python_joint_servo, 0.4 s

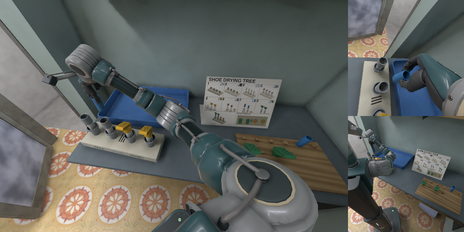R joints 64 13 -37 84 31 -95 29, 671 -28 1112, 1 1 -100, 99 14 1, 24, tips 15 26 124, 24 64 125, 6 66 125, -10 42 56, -22 41 51. Torso joints 756. Base. Head -37 48. Camera 118 -50 1476, 53 -40 -75, -60 -80 0
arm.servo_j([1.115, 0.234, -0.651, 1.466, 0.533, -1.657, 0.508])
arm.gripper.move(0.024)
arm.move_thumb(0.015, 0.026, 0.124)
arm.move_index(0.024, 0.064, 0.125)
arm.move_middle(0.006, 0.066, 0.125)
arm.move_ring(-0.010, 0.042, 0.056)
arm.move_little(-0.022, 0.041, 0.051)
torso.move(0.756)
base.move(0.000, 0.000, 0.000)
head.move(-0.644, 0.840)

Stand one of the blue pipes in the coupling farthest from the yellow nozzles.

arm.servo_j([1.244, 0.029, -0.706, 1.154, 0.487, -1.547, 0.486])
arm.gripper.move(0.010)
arm.move_thumb(0.016, 0.038, 0.121)
arm.move_index(0.023, 0.058, 0.123)
arm.move_middle(0.006, 0.059, 0.123)
arm.move_ring(-0.011, 0.042, 0.056)
arm.move_little(-0.021, 0.041, 0.051)
